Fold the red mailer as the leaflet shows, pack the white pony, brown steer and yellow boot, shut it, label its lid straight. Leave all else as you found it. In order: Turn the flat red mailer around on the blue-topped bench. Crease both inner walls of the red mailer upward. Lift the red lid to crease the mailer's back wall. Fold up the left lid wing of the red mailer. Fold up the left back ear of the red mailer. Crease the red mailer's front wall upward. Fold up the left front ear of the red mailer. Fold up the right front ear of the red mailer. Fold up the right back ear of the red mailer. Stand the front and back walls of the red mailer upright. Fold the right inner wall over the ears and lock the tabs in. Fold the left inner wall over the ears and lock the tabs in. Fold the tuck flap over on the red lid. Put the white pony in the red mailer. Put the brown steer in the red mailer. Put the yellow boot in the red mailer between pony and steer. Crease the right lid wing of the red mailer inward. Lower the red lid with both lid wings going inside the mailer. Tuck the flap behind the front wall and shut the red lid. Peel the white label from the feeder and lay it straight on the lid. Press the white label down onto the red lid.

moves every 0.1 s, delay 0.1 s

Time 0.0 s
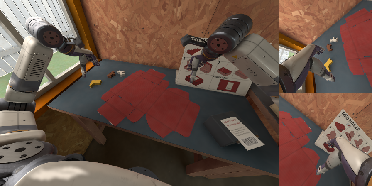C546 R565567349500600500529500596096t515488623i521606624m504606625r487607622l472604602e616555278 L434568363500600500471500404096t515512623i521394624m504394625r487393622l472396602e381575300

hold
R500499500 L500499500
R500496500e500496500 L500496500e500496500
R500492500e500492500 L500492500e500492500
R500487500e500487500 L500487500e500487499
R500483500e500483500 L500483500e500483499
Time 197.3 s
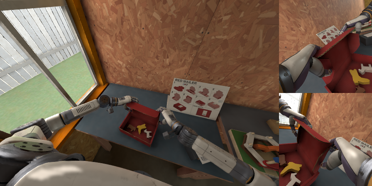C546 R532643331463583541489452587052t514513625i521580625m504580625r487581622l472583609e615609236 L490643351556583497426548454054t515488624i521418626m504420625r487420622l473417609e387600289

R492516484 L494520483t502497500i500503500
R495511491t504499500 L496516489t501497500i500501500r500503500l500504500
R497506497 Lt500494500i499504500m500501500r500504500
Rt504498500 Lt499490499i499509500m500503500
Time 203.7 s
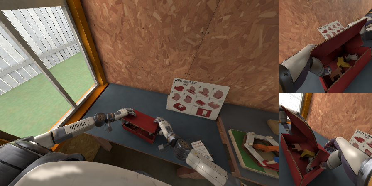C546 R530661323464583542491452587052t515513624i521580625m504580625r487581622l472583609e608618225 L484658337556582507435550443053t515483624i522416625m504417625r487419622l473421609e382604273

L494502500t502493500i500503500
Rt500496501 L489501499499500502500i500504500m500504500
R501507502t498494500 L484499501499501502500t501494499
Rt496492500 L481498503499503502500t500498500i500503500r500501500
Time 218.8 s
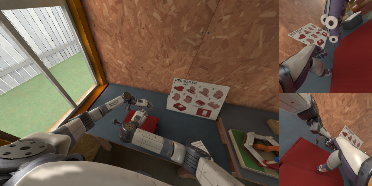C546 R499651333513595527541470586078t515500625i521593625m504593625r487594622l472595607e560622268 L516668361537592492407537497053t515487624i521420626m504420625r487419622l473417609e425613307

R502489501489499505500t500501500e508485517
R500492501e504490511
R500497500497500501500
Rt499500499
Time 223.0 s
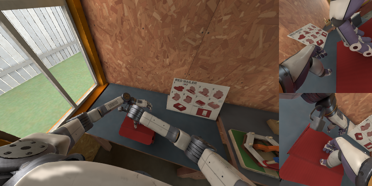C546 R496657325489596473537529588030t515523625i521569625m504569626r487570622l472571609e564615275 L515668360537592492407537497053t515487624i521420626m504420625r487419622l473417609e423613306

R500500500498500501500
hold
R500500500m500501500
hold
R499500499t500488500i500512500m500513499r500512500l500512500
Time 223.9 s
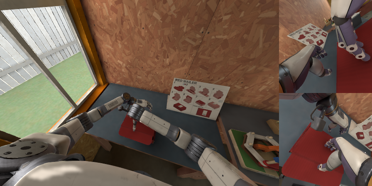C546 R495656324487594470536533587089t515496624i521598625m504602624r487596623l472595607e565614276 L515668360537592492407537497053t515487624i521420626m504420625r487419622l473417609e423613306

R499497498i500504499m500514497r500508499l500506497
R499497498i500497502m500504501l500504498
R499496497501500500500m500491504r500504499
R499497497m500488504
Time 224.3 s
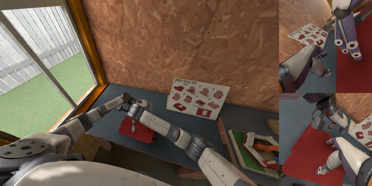C546 R495654323487594470537533587096t515488623i521608623m504618622r487606622l472604602e564614276 L515668360537592492407537497053t515487624i521420626m504420625r487419622l473417609e423613306

R499497497501500499500m500491502r501500500
R499497498m500495501r500499500
R499496498
R499497498
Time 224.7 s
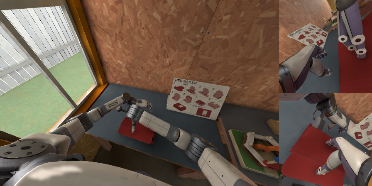C546 R495653322488595471537531587096t515488623i521606624m504607625r488607621l472605602e564614276 L515668360537592492407537497053t515487624i521420626m504420625r487419622l473417609e423613306

R499497498
R499497498
R499496498
R499496498
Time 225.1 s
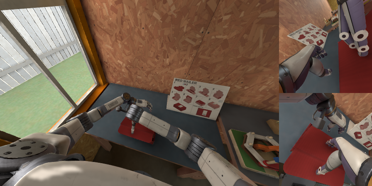C546 R494652321488595471537531588096t515488623i521606624m504606625r487606621l472605602e564614276 L515668360537592492407537497053t515487624i521420626m504420625r487419622l473417609e423613306

R499497498e503495504
R499497497e504492506
R499497498e505492507
R499497497501500500500e503495505
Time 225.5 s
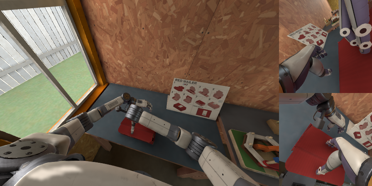C546 R494651320488595471537531588096t515488623i521606624m504606625r487606621l472605602e565613277 L515668360537592492407537497053t515487624i521420626m504420625r487419622l473417609e424613306

R499497498
R499497497501500500500
R499498498501500499500
R499499498502500499500
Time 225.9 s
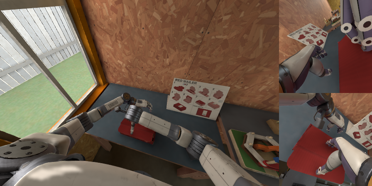C546 R493649319488595472537530588096t515488623i521606624m504606625r487606621l472605602e566612279 L515668360537592492407537497053t515487624i521420626m504420625r487419622l473417609e423613306

R499499499503500499500
R500500500503500499500
hold
hold
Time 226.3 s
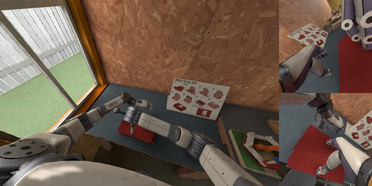C546 R493649319490597476537526589096t515488623i521606624m504606625r487606621l472605602e565612279 L515668360537592492407537497053t515487624i521420626m504420625r487419622l473417609e423613306

R500500500
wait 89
L499481497495499498500
L496464493491497497500
L490464487490496496500
L486477479491497496500e471494490
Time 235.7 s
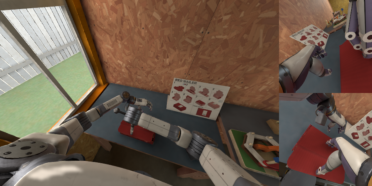C546 R493649319490596476537526589096t515488623i521606624m504606625r487606621l472605602e565612279 L515661358539591488408539493053t515487624i521420626m504420625r487419622l473417609e420612306

L484487475492497497500
L485491476493498497500
L489501480495498498500
L493510485497499499500
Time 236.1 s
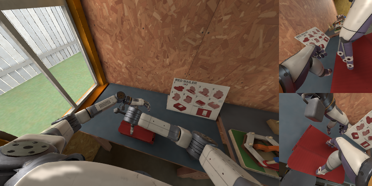C546 R493649319490597476537526589096t515488623i521606624m504606625r487606621l472605602e566612279 L509654350544588480410541485053t515487624i521420626m504420625r487419622l473417609e409610302

L496514491
L498512495
hold
L500504499
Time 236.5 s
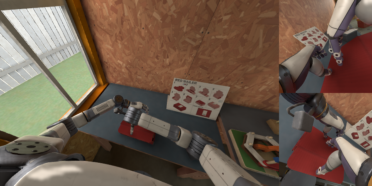C546 R493649319490597476537526589096t515488623i521606624m504606625r487606621l472605602e565612279 L507657345545587478411542483052t515486624i521420626m504420625r487419622l473417609e407611298

hold
hold
Lt500502500
hold
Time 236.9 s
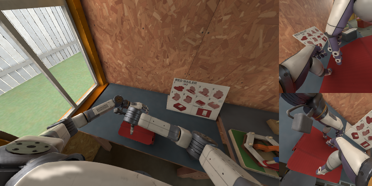C546 R493649319490597476537526589096t515488623i521606624m504606625r487606621l472605602e565612279 L507658345545587478411542483052t515486624i521420626m504420625r487419622l473417609e407612298

hold
hold
Lt499503500
hold
hold
Lt499503500
hold
hold
Lt499503500
Lt499504500
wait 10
Lt499504501
hold
hold
hold
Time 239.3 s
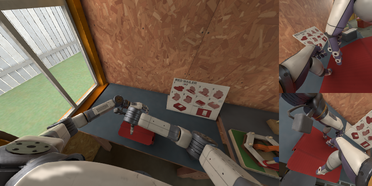C546 R493649319490597476537526589096t515488623i521606624m504606625r487606621l472605602e565612279 L507658345545587478411542483052t515487625i521420626m504420625r487419622l473417609e407612298

Lt499504500
hold
Lt499504499
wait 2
R495497487507499497500t500510502i500490501m500495500r500495500l500492504
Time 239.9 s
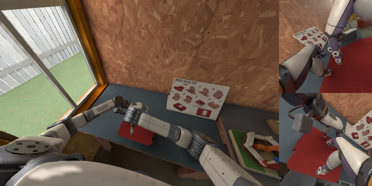C546 R493649319490597476537526589096t515488623i521606624m504606625r487606621l472605602e565612279 L507658345545587478411542483053t515487624i521420626m504420625r487419622l473417609e407612298

R490495474515498494500e496499501
R488495468520498492500i500494500m500495500r500495500l500497502e493498502
R490498474520498492500i500499500m500495500r500495500l500501500e490500501 Lt498502500
R493503481519499492500i500499500m500499500r500495500l500499501e487510493
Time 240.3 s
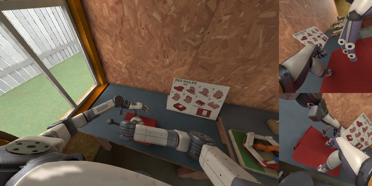C546 R490648311498600495537505593086t515497625i521596625m504601625r487601621l472599605e564612279 L507659345545587478411542483054t515488624i521420626m504420625r487419622l473417609e407612298

R495508487519500492500t500506501i500496501m500499501e487517484 L500501500
R497511493519500493500t500499500i500499500m500499500e488520479
R498511496518500493500t500499500i500501500m500497500e491519478 Lt499501501
R500508498512500495500e495513485
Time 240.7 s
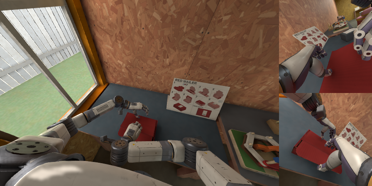C546 R489651307508597522535477591082t515499625i521594626m504598625r487597621l472597606e559617274 L507659345545587478411542483053t515488624i521420626m504420625r487419622l473417609e407612298

hold
R500501501m500499500
hold
hold
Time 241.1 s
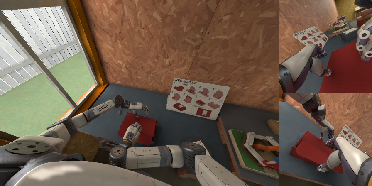C546 R489652307511595529534469589083t515498625i521596626m504596625r487597621l472597606e558620270 L507659345545587478411542483053t515487625i521420626m504420625r487419622l473417609e407612298

R500504502500498500500
R500508504500495500500e506504495 Lt499501499
R500509506502494499500e508505493
R500505506504495499500e506505493 L501500501
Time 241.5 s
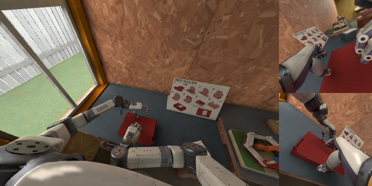C546 R489654308511595529531469590082t515498625i521596626m504596625r487597621l472597606e559620270 L507659345545587478411542483053t515487624i521420626m504420625r487419622l473417609e407612298

R500502506507495499500e505505492 L501499501
R501503506508495498500e506507490 L501498502t500501500
R501504507508496498500e505506490 Lt501500500
R502503509507498498500e503504492 L501499502
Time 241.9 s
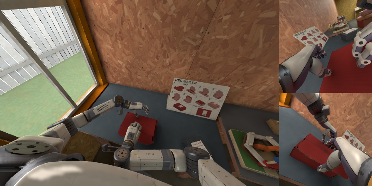C546 R489655310510592537525462589083t515498625i521596626m504596625r487597621l472597606e561623266 L507658345545587478411542483053t514488624i521420626m504420625r487419622l473417609e407612298

R503503509507499498500e503504493 L500499501t501499500
R503503509506499499500e503504495 L500499501
R502503506504499499500t500501500e502502497
Rt500501499 Lt501501501
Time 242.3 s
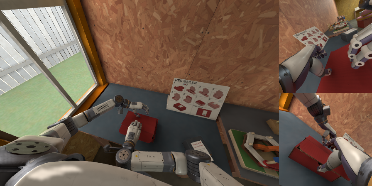C546 R490656314512588546521452585084t515497625i521596626m504596625r487597621l472597606e562624264 L507658346545587478411542483051t514485624i521420626m504420625r487419622l473417609e407611299

Lt501502501
hold
hold
Lt501503500
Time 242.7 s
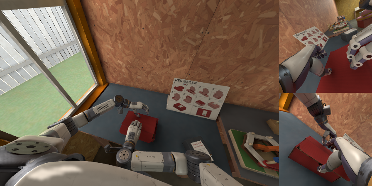C546 R490656315512587547521451585083t515498624i521596626m504596625r487597621l472597606e562624263 L507658346545587478411542483051t515485625i521420626m504420625r487419622l473417609e408611299

Rt500501501
R500500501497500501500 L500499501
R500502502491500502500 L501495503t501504500
R500502502489500503500 L505493511501501500500
L511493525505502502500t500502500
